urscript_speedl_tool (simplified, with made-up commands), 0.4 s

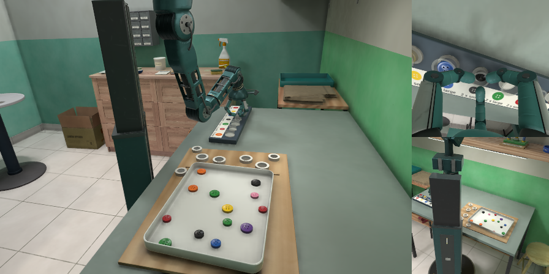R 148 461 1288, 0 100 0, -47 0 -88, 23, tips 0 -20 137, 17 10 137, -18 10 137. Base. Camera 509, -2 41 91, 100 4 0

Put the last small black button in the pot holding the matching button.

speedl(in_tool([0.000, 0.002, -0.007, 0.00, 0.00, 0.00]), a=5)
rq_move(209)
set_thumb([0.000, 0.000, 0.000])
set_index([0.000, 0.000, 0.000])
set_middle([0.000, 0.000, 0.000])
set_base([0.000, 0.000, 0.000])
